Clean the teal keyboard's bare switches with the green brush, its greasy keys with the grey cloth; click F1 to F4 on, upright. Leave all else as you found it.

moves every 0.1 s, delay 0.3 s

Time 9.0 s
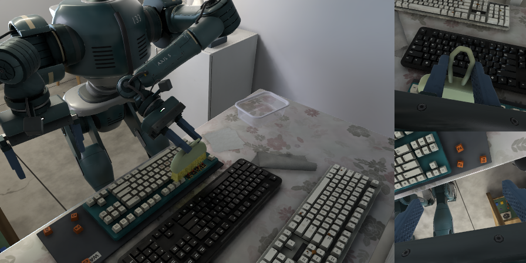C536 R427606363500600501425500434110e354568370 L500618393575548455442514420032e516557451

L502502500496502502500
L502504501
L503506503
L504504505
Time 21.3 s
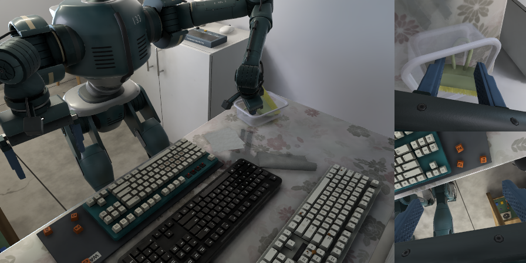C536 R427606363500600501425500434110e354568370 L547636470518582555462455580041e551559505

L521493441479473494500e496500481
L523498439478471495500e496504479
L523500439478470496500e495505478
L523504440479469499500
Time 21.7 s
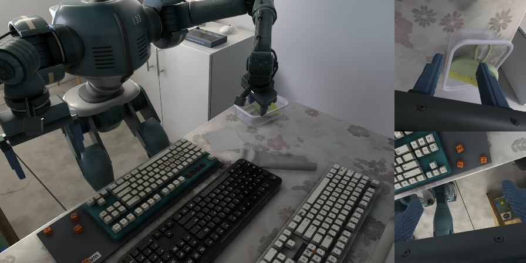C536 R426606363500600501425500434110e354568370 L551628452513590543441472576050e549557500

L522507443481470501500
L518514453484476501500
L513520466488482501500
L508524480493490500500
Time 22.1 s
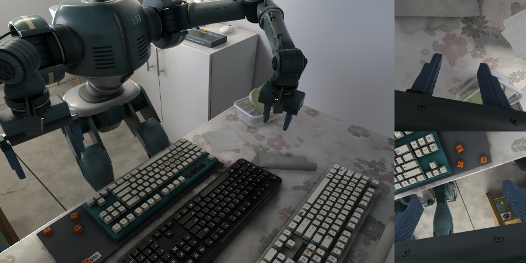C536 R426606363500600501425500434110e354568370 L562628424503599514410496544050e547562487

L504524491497495500500
L501519497e499507497
L501511500e500503499
L501505501
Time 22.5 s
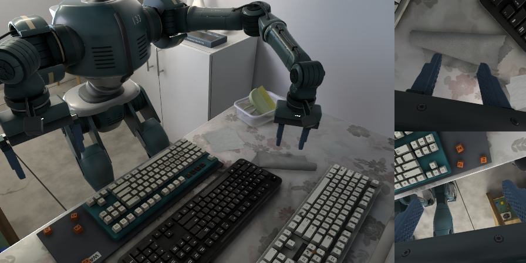C536 R427606363500600501425500434110e354568370 L567636411500600501403500523050e546569481

hold
L500500500
hold
hold
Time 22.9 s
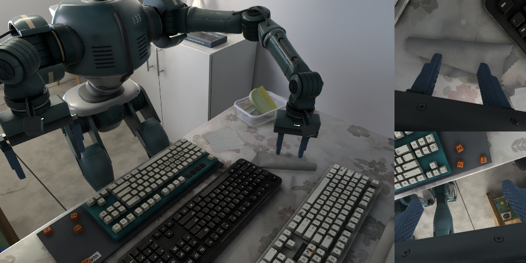C536 R427606363500600501425500434110e354567370 L567640411500600500402500522050e546570481

hold
L500504500
L500510500
L500515500
L500518500499500500500
L499517499
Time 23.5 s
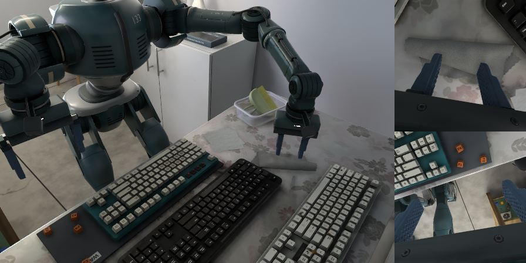C536 R426606363500600501425500434110e354567370 L567642411500600500402500522050e546571481

L499515500
L500510500
L501506500
L500504500
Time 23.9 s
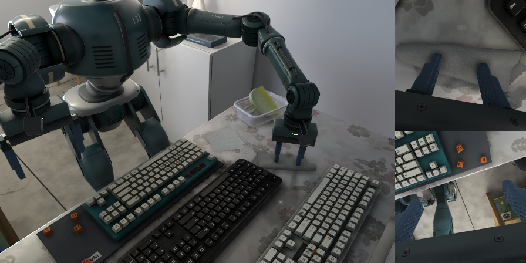C536 R427606363500600501425500434110e354567370 L567648411500600499402500522050e546574481

L500503500
L500504500
hold
L500503501501500500490
L500503501501500500490
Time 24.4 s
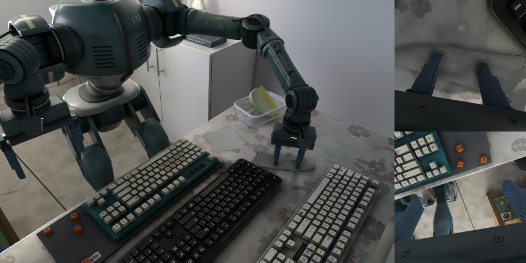C536 R426606363500600501425500434110e354567370 L567650411500600499402501522050e545575480

L500503500500500501490
L500503500500500501490
L500504501500500500490
L499503501501501500490
hold
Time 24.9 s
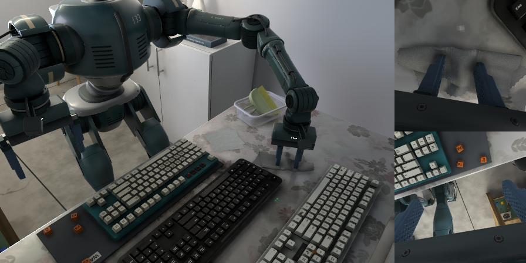C536 R426606363500600501425500434110e354567370 L567650411500600499402500522040e545576480

L499504500500500501490
L499504500500500500490
L499503501500500500490
L499503501501500500490
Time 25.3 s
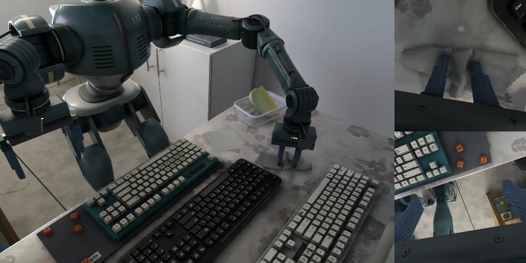C536 R426606363500600501425500434110e354567370 L567650411500600500403500523030e545576480

L500504501501500501494
L500504501501500501494
hold
hold
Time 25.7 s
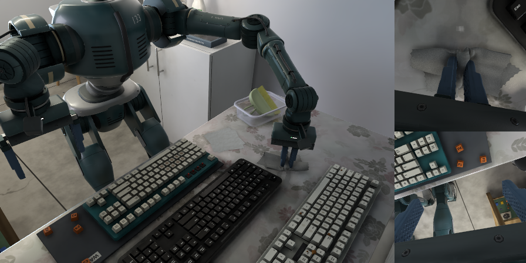C536 R426606363500600501425500434110e354567370 L567650411501600499403501522011e545576480

L499504501
L499504501500500500490
hold
hold
hold
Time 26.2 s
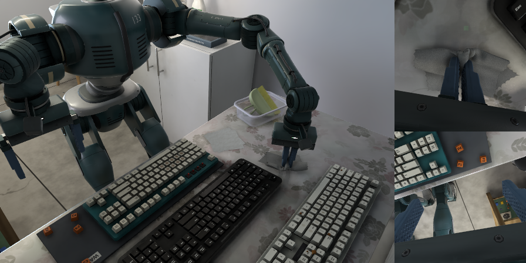C536 R426606363500600501425500434110e354567370 L567650411500600499402500522005e545576480

L500498501
L500490501
L500476501
L499462500
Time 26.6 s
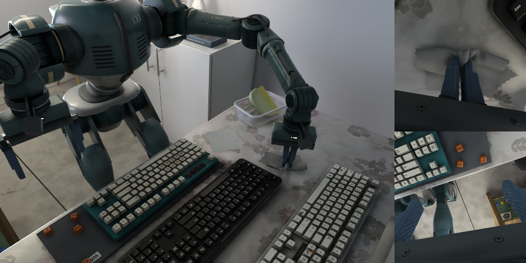C536 R426606363500600501425500434110e354567370 L567650411500600499402501522005e545575480

L497453500500501500500
L493453500501502500500
L482460502501504500500e499476506
L468470503501507500500e499477509
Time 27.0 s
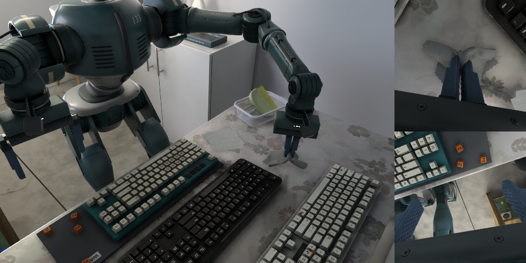C536 R427606363500600501425500434110e354568370 L567639411500600499402500522005e546571482

L453482505500510500500
L442492506500512501500
L436498507501513501500
L434498507501514501500e497491498
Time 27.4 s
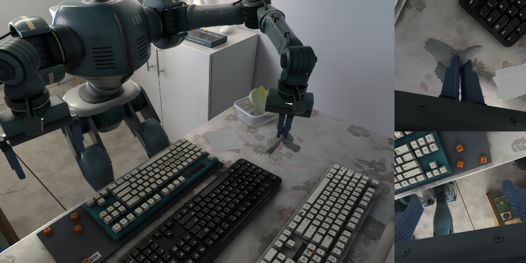C536 R426606363500600501425500434110e354568370 L554623412501600500405501532005e546560486

L433498507501515501500e495490494
L433499508500514501500e493491489
L435501507500514501500e491494484
L438502506500513501500e489495481
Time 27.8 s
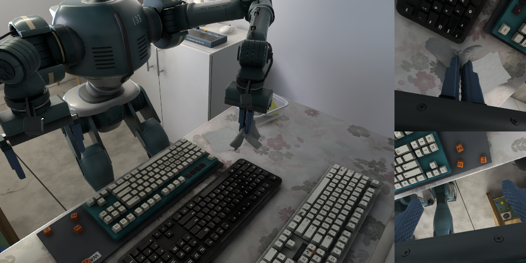C536 R427606363500600501425500434110e354568370 L530622414500600500412500547005e546558487

L449509505501511501500
L462517504500508501500
L477525503500505501500
L489528502
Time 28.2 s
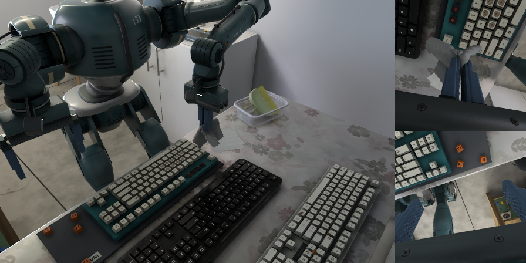C536 R426606363500600501425500434110e354568370 L502623417500600501424500564005e541554479

L497522501500501500500
L499515500
hold
hold
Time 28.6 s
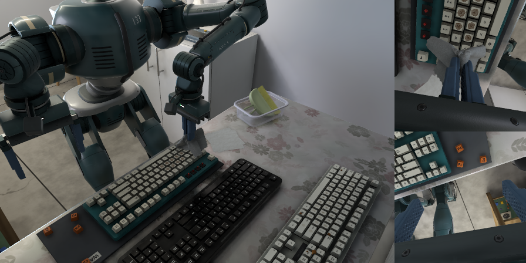C536 R427606363500600501425500434110e354568370 L496633418499600501426499568005e540559475

hold
L500501500
L500503500
L500507499
L499511499
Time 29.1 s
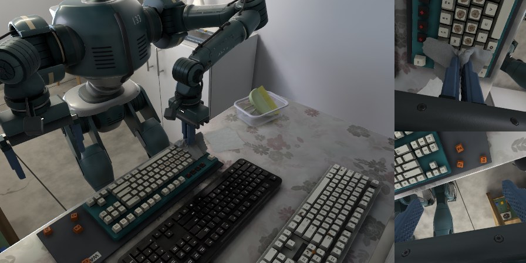C536 R427606363500600501425500434110e354568370 L495635418499600501427499568005e540560474

L499515498
L498514496499500499500
L495510494
L490506490
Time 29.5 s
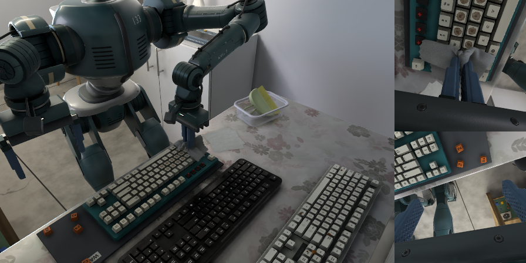C536 R427606363500600501425500434110e354568370 L495638417499600501427499568005e540562473

L486503485
L484502482
L483502481
L482501481
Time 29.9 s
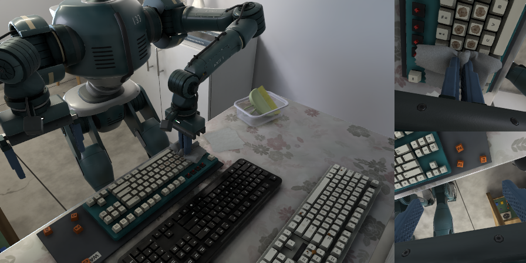C536 R427606363500600501425500434110e354568370 L491642413500600500427500568005e537565468

L482501480
L482501480
L482501480
L482501481
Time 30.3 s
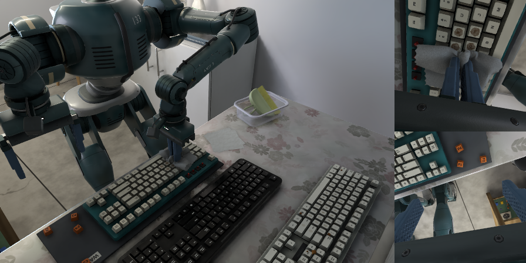C536 R427606363500600501425500434110e354568370 L484642405501600500427500568005e530566460

L483501483
L489501488
L496501495
L506501505
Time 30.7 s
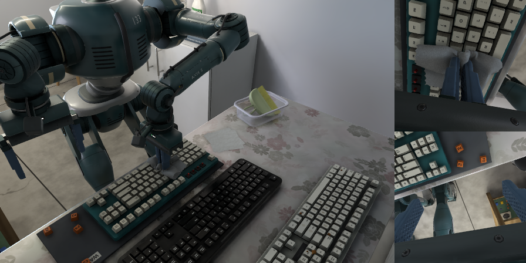C536 R427606363500600501425500434110e354568370 L478642398500600500427500568005e525568455

L513501514
L518501519
L519501520
L519501520
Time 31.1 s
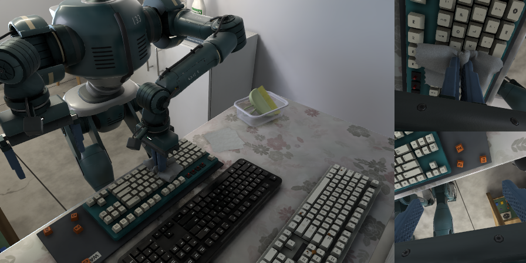C536 R426606363500600501425500434110e354568370 L477642398500600500427501568005e523569453

L519501520
L520501520
L520501520
L519501520
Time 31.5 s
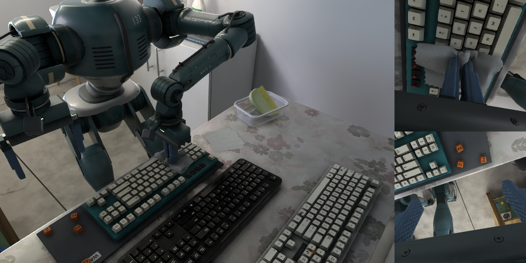C536 R426606363500600501425500434110e354568370 L485642407500600499427501568005e532568462

L517502518
L513501514
L509501509
L505501505501500500500
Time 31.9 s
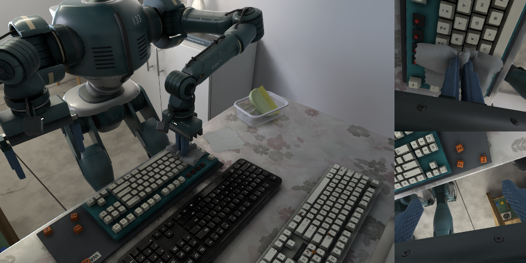C536 R426606363500600501425500434110e354568370 L492642414500600499427501568005e537567468

hold
hold
hold
hold
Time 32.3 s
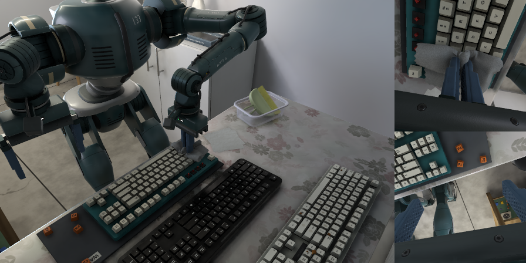C536 R426606363500600501425500434110e354568370 L495642417500600500427500568005e540567473

hold
L501496501
L501488501
L503476500500499500500
L507468499
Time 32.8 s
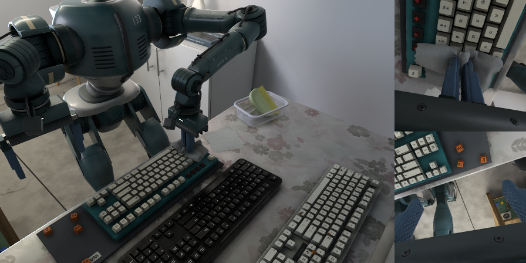C536 R427606363500600501425500434110e354568370 L495641417500600500426500568005e541567473

L518469498500496500500
L530474497500493500500e507486517
L544484497500491500500e509492520
L554494496500489500500e510498521
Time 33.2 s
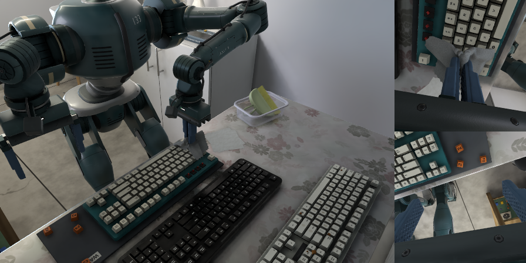C536 R426606363500600501425500434110e354568370 L498630417500600500425500566005e542562476

L559500496500487500500e510504520
L559500495499487499500
L559500495500487499500
L560500495500487499500
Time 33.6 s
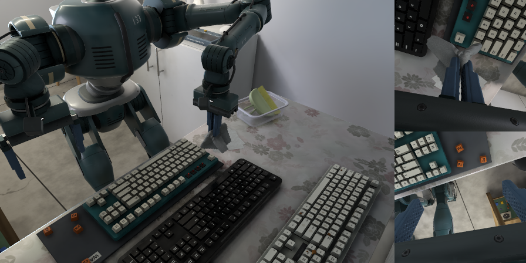C536 R427606363500600501425500434110e354568370 L516626415499600500416500555005e545560483

L559500496500487499500
L558502496499487499500
L551507496499489499500e500506496
L541514496500491500500e498508493
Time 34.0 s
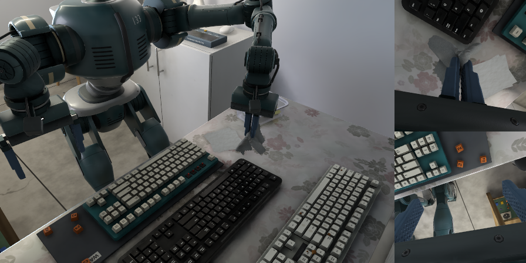C536 R427606363500600501425500434110e354568370 L544626414500600500407500536005e548564488

L527524497500494500500e498511492
L515532498500496499500
L506536499
L502534500
